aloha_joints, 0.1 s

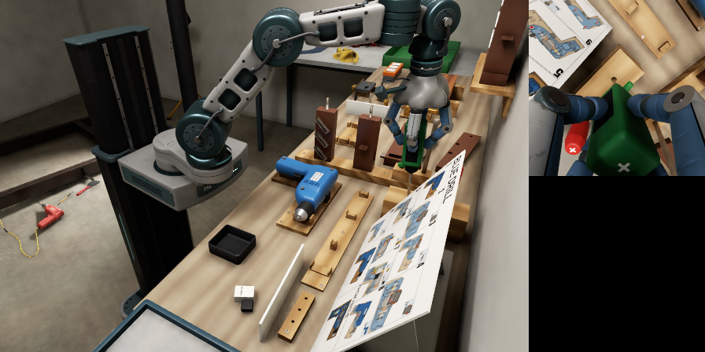R joints 12 -42 33 58 -21 84 -48, 618 235 234, 5 7 -100, -15 99 7, 34, tips 0 -24 156, 28 0 157, 0 29 157, -25 0 157. Torso joints 576. Base. Camera 803 -537 624, -53 65 -55, 79 62 -3
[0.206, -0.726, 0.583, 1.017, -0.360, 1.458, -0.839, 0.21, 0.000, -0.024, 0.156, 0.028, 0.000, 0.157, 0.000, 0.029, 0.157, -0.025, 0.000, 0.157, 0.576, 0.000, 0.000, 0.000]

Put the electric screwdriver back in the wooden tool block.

[-0.006, -0.420, 0.636, 1.018, -0.524, 1.466, -0.768, 0.12, 0.000, 0.014, 0.128, -0.027, 0.000, 0.108, 0.002, -0.026, 0.109, 0.026, 0.000, 0.109, 0.576, 0.000, 0.000, 0.000]
